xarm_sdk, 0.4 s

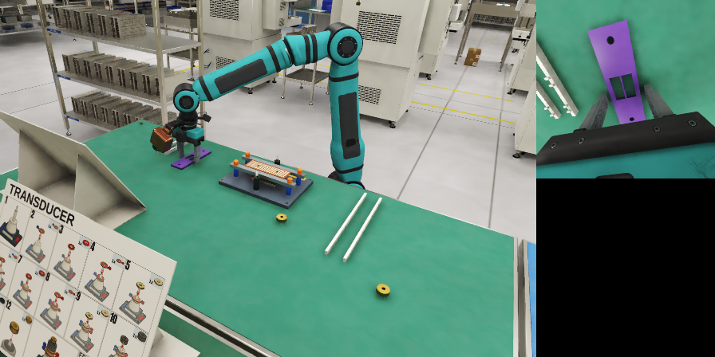R 279 -594 815, 0 -1 -100, 36 93 -1, 63. Camera 1453 -149 1460, -86 -11 -50, -16 99 6
arm.set_servo_cartesian([278.7, -593.9, 814.8, -179.6, 0.0, 158.8])
arm.set_gripper_position(488)

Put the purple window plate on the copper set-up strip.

arm.set_servo_cartesian([279.1, -593.9, 814.1, -179.6, -0.1, 158.8])
arm.set_gripper_position(179)
